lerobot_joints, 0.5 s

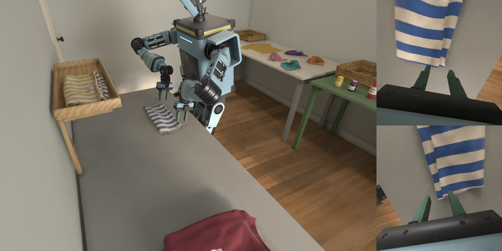R joints 86 28 -123 135 43 -77 28, 235 -116 859, 18 1 -98, 98 1 18, 41. L joints 81 50 -121 140 36 -76 13, 235 201 860, 19 0 -98, -98 0 -19, 41. Torso joints 514. Base. Camera 715 1285 1611, -36 -75 -56, -90 44 0
{"right_j1.pos": 85.6, "right_j2.pos": 28.2, "right_j3.pos": -123.0, "right_j4.pos": 134.8, "right_j5.pos": 43.1, "right_j6.pos": -76.9, "right_j7.pos": 27.9, "right_grip.pos": 38, "left_j1.pos": 81.0, "left_j2.pos": 49.5, "left_j3.pos": -120.8, "left_j4.pos": 140.5, "left_j5.pos": 36.4, "left_j6.pos": -75.8, "left_j7.pos": 13.4, "left_grip.pos": 37, "t1.pos": 514.2, "forward.pos": 0.0, "left.pos": 0.0, "turn_left.pos": 0.0}

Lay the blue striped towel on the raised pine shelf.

{"right_j1.pos": 90.7, "right_j2.pos": 29.7, "right_j3.pos": -117.8, "right_j4.pos": 130.2, "right_j5.pos": 63.9, "right_j6.pos": -70.9, "right_j7.pos": 15.9, "right_grip.pos": 41, "left_j1.pos": 87.3, "left_j2.pos": 48.7, "left_j3.pos": -116.0, "left_j4.pos": 136.4, "left_j5.pos": 59.2, "left_j6.pos": -72.7, "left_j7.pos": 4.0, "left_grip.pos": 41, "t1.pos": 514.2, "forward.pos": 0.0, "left.pos": 0.0, "turn_left.pos": 0.0}
